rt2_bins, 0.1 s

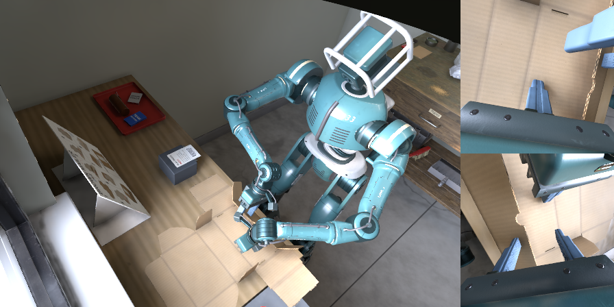R 514 28 913, 37 0 -93, 93 0 37, 66. L 571 93 867, 1 -35 -94, -100 0 -1, 0. Base. Camera 1053 437 1957, -48 -47 -74, -77 62 11

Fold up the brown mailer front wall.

0 119 118 141 128 142 128 98 128 128 128 128 128 128 255 128 128 128
